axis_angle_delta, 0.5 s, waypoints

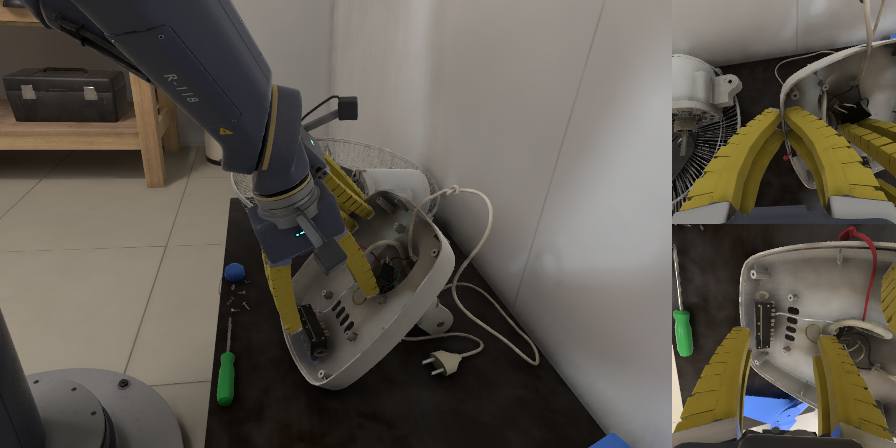R 497 -25 85, 33 9 -94, 91 23 34, 81. L 547 93 146, 71 6 -70, 6 -100 -2, 0. Camera 449 -473 432, 10 88 -46, 99 -9 5

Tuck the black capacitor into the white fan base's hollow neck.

right position: 2.0 1.5 1.7; rotation: 0.04 1.00 0.07 0.1; gripper: 8.1
left position: 0.0 0.0 -0.1; rotation: 0.41 0.48 -0.78 0.5
